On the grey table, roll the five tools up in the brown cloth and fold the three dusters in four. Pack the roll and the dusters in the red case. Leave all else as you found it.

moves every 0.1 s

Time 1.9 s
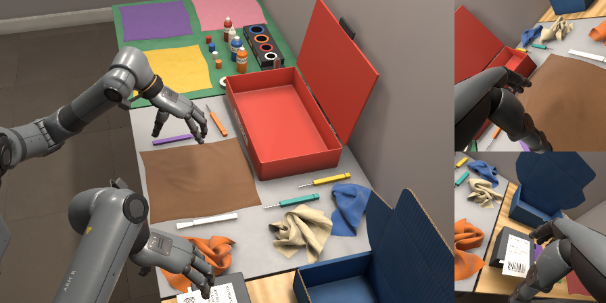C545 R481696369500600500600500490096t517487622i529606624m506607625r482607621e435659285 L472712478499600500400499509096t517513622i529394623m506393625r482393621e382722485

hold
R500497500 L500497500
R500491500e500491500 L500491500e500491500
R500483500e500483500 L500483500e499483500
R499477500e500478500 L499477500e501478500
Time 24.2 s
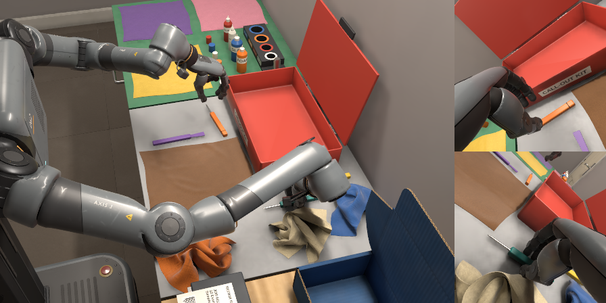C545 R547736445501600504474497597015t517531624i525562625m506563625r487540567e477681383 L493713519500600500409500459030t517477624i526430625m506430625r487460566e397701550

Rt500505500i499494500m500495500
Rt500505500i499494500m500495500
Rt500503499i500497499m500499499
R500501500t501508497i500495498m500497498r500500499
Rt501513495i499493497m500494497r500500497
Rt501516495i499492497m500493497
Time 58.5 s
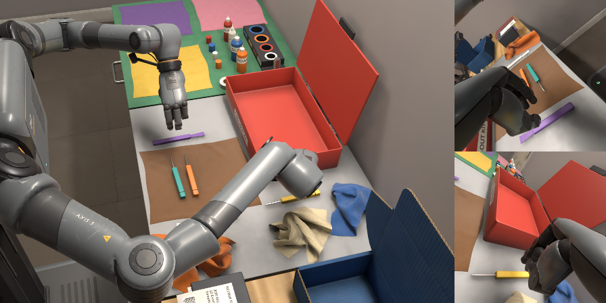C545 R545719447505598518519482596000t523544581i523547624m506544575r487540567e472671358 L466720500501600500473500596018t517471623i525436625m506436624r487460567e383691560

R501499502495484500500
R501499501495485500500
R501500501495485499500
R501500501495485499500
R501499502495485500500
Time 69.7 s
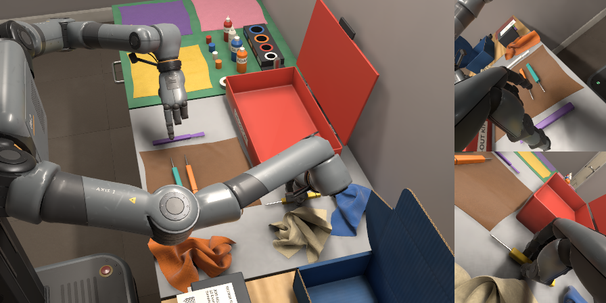C545 R547736448502600503470498595009t517533623i525559625m506558625r487542557e479674386 L466720500501600500473500596065t517508623i529397624m506456580r487460567e383691560

Lm500501495
Lm500500498
hold
hold
R499495499 Lt499491502i499507502
R499490499 Lt500485502i499513502
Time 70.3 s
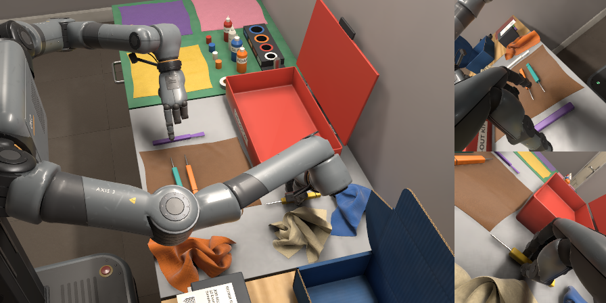C545 R547735447502600503470498595009t517533623i525559625m506558625r487542557e479674386 L466720500501600500473500596068t517511622i529396624m506456575r487460567e383691560

R497483499500503500500 L500501500t500484498i499515500
R493476499500507500500 L499502500t500488493i499510497
R485473499500511500500 L499502499t500489487i499509491
R478473499500515500500 Lt500489487i499511485
R472476499501516500500 L500501500t500489491i499510487
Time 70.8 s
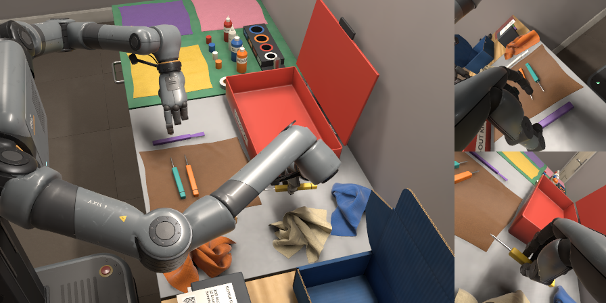C545 R541723447502600502486498599009t517533623i525559625m506558625r487542557e477672369 L466721500501600500473500596033t517487612i527419616m506456575r487460567e383692560

R468480500501516500500e485489458 L500502500t500489496i499510493
R468486502500516501500e485487465 L499502500t500494499i499510498
R469493503500516501500 L499502500t500496500i500505500
R472497504501516501500 L500502500i500504500
R474500505501516501500 L500502500
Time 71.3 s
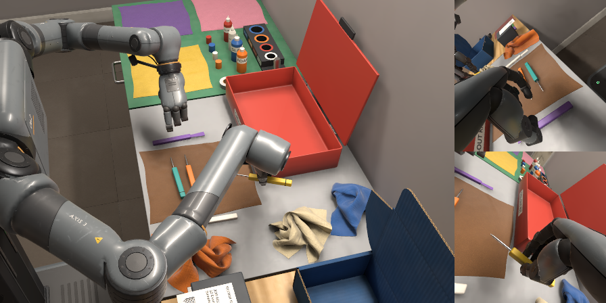C545 R525717448503600502517498598009t517533623i525559625m506558625r487542557e469666350 L466722500501600500473500596017t517477608i526431609m506456575r487460567e383692559

R475500506500516500500 L500502500t500499500
R475501507500516500500 L499502500t500501500i500501500
R475501508500516501500 L499502500t500498499i500504499m500500498r500500498
R475501509500516501500 L500502500t500500499i500501500m500500499r500500499
R476501509500516500500 L500502500t500497499i500502499
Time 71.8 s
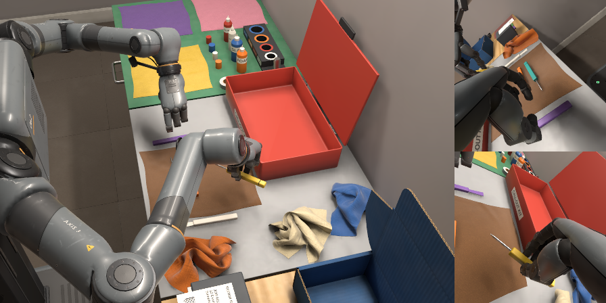C545 R511717451503600501546498589009t517533623i525559625m506558625r487542557e465667345 L465723500501600500473500596014t517475607i526435608m506456574r487460566e382692559

R476501510501516500500 L500502500t500499500i500498500m500500501r500500501
R476501511501516500500 L500502500
R476501511500516500500 L500502500i500498501
R476502511500517500500e506512512 L499502500
R477502511500517500500 L499502500
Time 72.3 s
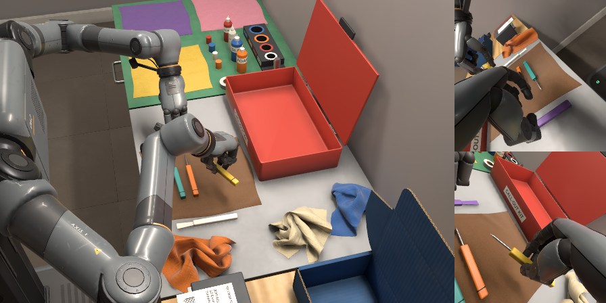C545 R497718457504600501571497570009t517533623i525559625m506558625r487542557e466674349 L465725500501600500473500596013t518474607i526433609m506456575r487460567e382693559

R478501511500516500500 L500501500
R478502510500516500500 L500502500
R478503509500516500500 L500502500
R479503509500516500500 L500502500
R479505509500516501500 L500502500
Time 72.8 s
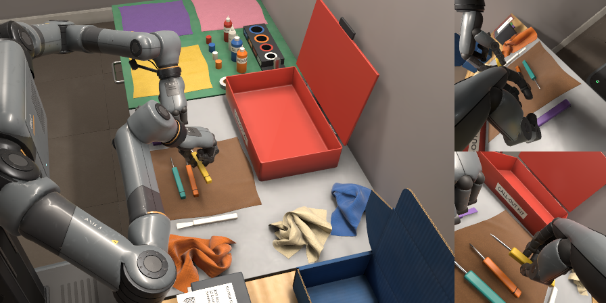C545 R485719462504600500589497545009t517533623i525559625m506558625r487542557e470683361 L465726500501600500473500596013t517474607i526433609m506456575r487460567e382693559

R480510507500515501500 L499502500
R483516506500514500500
R487520505500512500500 L500501500
R491516503500509500500
R494510502500505500500
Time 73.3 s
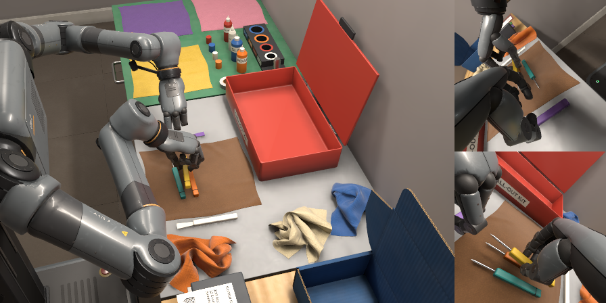C545 R477727465503600499598497521009t517533623i525559625m506558625r487542557e469692372 L465726500501600500473500596013t517474607i526433609m506456575r487460567e381693559

R497505501499502500500
hold
hold
R500501499500499500500t500513496r500501500
R500502499500498500500
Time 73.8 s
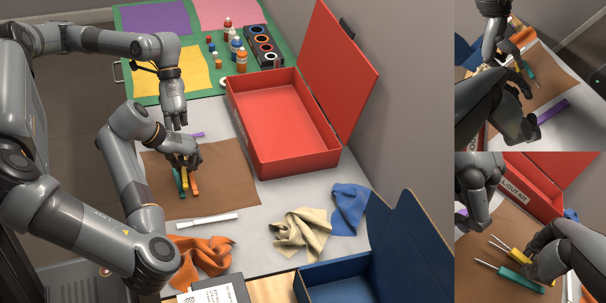C545 R476728465503600499598497520009t517533623i525559625m506558625r486542557e469693373 L465726500501600500473500596013t517474607i526433609m506456575r487460567e381693559

R500503499500496500500
R499505499500494500500e501494491
R499506498500493500500
R499505498500493500500
R499504499500495500500
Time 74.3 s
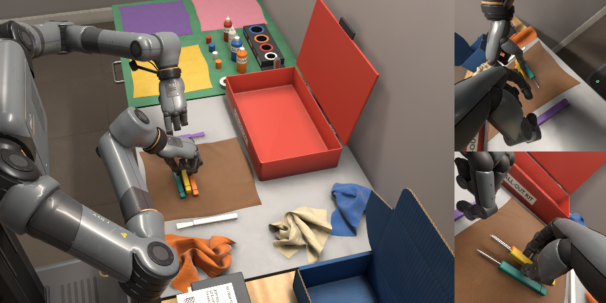C545 R476731465504600499595497531009t516533623i525559625m506558625r486543557e469691368 L465726500501600500473500596013t517474607i526433609m506456575r487460567e381693559

hold
R500501500500499500500
hold
hold
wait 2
R500501500t502512496m500493497
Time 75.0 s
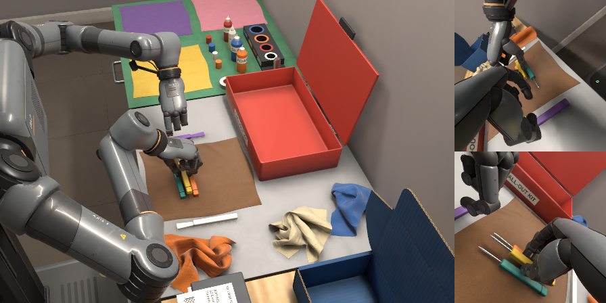C545 R475732465504600499594497533009t516533623i525559625m506558625r486543557e469691368 L465726500501600500473500596013t517474607i526433609m506456575r487460567e381693559

R500502500
R500502500
R500502500
R500502500
R500502500
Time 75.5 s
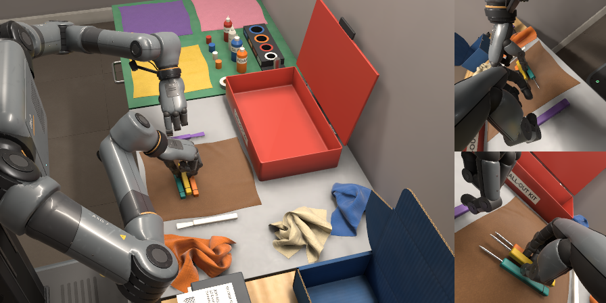C545 R475733465504600499594497533009t517533623i525559625m506558625r486543557e469691367 L465726500501600500473500596013t517474607i526433609m506456575r487460567e381693559

R500502500
R500500500
hold
hold
hold
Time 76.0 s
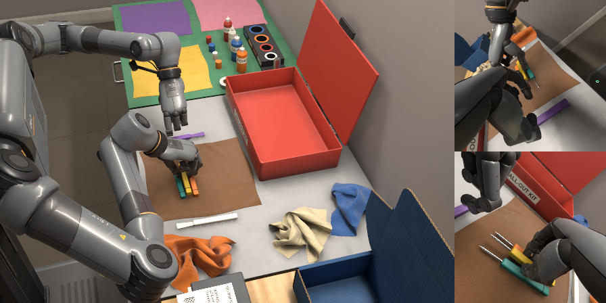C545 R475733465504600499594497533009t517533623i525559625m506558625r486543557e469691367 L465726500501600500473500596013t517474607i526433609m506456575r487460567e381693559

hold
hold
R500500499t501510497i500495498m500495497
R500499499t500504499i500498499m500498499
R500499500t500499500i500501500m500501500
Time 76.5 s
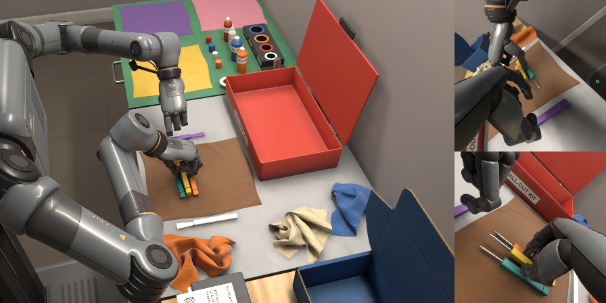C545 R475733464504600499594497533010t517533623i525559624m506558624r486543557e468691367 L465726500501600500473500596013t517474607i526433609m506456575r487460567e381693559

Rt500499500i500501500m500501500
Rt500499500i500502500m500502500
Rt500498500i500503500m500502500
Rt500495500i501505500m500505500r500500501
Rt500496500m500505500r500499505
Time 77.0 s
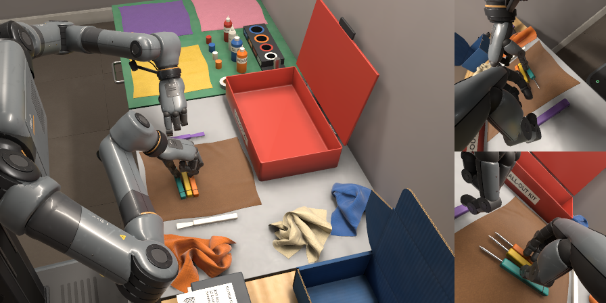C545 R475732465504600499594497533017t516529623i525563625m506562625r486543557e469691367 L465726500501600500473500596013t517474607i526433609m506456575r487460567e381693559

R500497500t500499500r500499505
R500494500r500499505
R499489500r500499505
R499487500r500499504
R500491500r500499503
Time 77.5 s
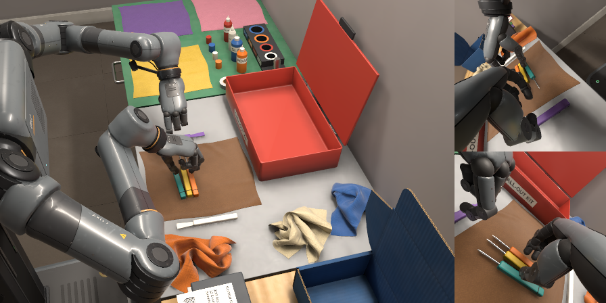C545 R475728465504600499594497533021t517528623i525566625m506566625r487541565e469690368 L465726500501600500473500596013t517474607i526433609m506456575r487460567e381693559

hold
hold
hold
R500496498500498501500
R501490497501496501500
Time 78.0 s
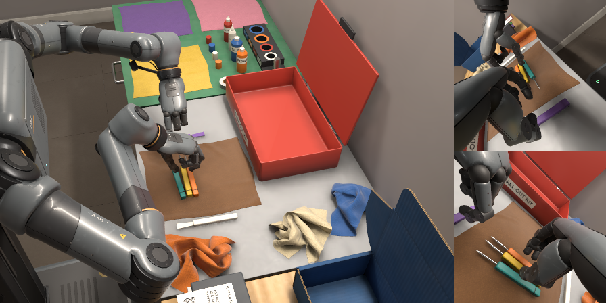C545 R476726464503600499594498535021t517528623i525566625m506566625r487540566e469690367 L465726500501600500473500596013t517474607i526433609m506456575r487460567e381693559

R504482494501494501500
R506478491500491502500
R507483488500487502500
R508490487500485501500e493480471
R508494486500485500500
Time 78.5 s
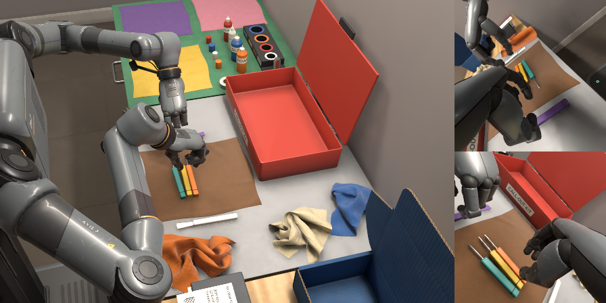C545 R479718459501600500584499555021t517528623i525566625m506566625r487540566e468681356 L465726500501600500473500596013t517474607i526433609m506456575r487460567e381693559

R509496485500485500500e485492472
R509497485500485500500e480506475
R510497484500484500500e479508478
R510498484500484500500e483495479
R509498484500485500500e487484480
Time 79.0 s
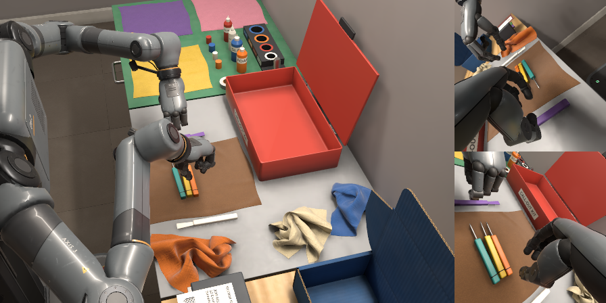C545 R484716450501600500564499577021t517528623i525566625m506566625r487540566e459680342 L465726500501600500473500596013t517474607i526433609m506456575r487460567e381693559

R509498484499485500500
R510498484499484500500
R510498485500484500500
R509499485500485500500
R508499486500485500500
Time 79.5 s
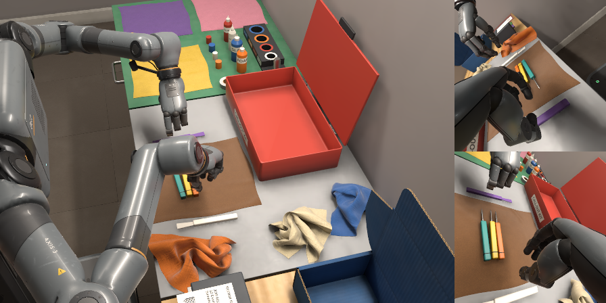C545 R490716441501600500539500592021t517528623i525566625m506566625r487540566e453668334 L465726500501600500473500596013t517474607i526433609m506456575r487460567e381693559

R508500487500484500500
R507500488500484500500
R507500488499485500500
R507501489499485500500
R506503490500484500500
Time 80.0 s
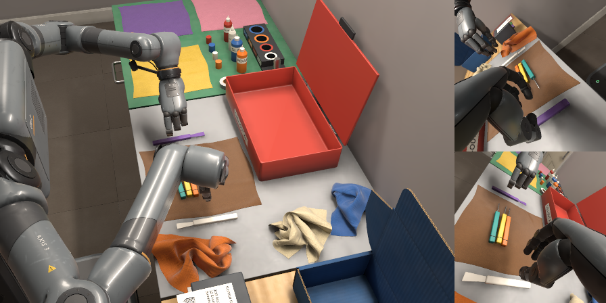C545 R494716435501600500510500600021t517528623i525566625m506566625r487540566e452663332 L465726500501600500473500596013t517474607i526433609m506456575r487460567e381693559

R505506491500484500500
R505508491500485500500
R504508492500486501500
R503507494499488500500
R502505496499492500500
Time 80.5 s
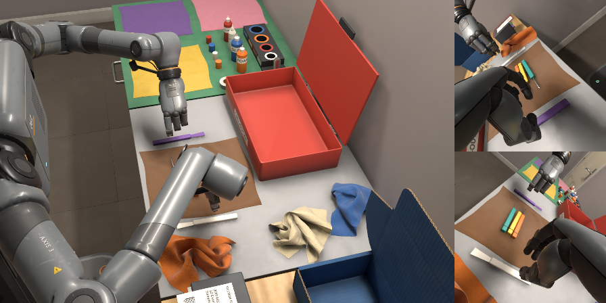C545 R496720431501600500484500599021t517528623i525566625m506566625r487540566e454666333 L465726500501600500473500596013t517474607i526433609m506456575r487460567e381693559

R501503498500495500500
hold
R500500500500499500500
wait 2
Rt500498501i500502501
Rt500490502i501512503m500492494
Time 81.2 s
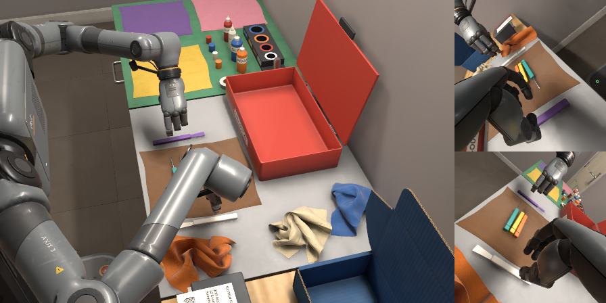C545 R496720431501600500480500598022t516527624i525566625m506566625r487540566e454667334 L465726500501600500473500596013t517474607i526433609m506456575r487460567e381693559

Rt500476502i502525502m500480477
Rt501469500i503531499m500479460
Rt501470496i503526496m500489465
Rm500499478
Rm500500490
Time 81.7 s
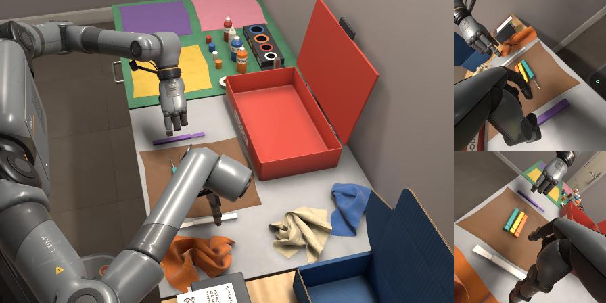C545 R496720431501600500480500598066t517490623i529601625m506544581r487540566e454667334 L465726500501600500473500596013t517474607i526433609m506456575r487460567e381693559

Rm500500495
Rm500500497
hold
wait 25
Rt500512502i500497500
R500501499t499517500i499491500 L500501501
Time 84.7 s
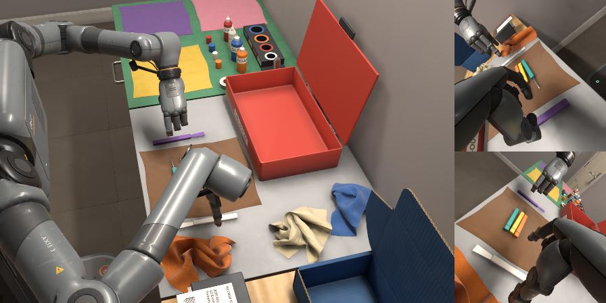C545 R496720431501600500480500598061t517494623i528599626m506544575r487540566e454667334 L465726500501600500473500596013t517474607i526433609m506456575r487460567e381693559

R500503499t500516496i499490500 L501503501
R500504500t500513490i499493499 L501504502500499500500
R500505500t500513486i499492492 L501505502
R500505500t500511489i499490487 L501506503500499500500
R500505500t500510494i499490485 L501506502500498500500
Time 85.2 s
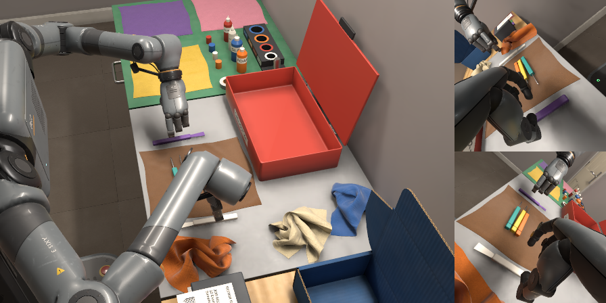C545 R496723430500600500480500598029t517517609i527581615m506544575r487540566e454667334 L466729501501600500472500596013t517474607i526433609m506456575r487460567e381694559

R500506500t500509498i499490491 L500506502
R500506500t500505499i499490496 L500506501500499500500
R501505499t500503500 L500506501
R501505499500499500500i499495500 L500506500
R500506500i500495500 L500506500
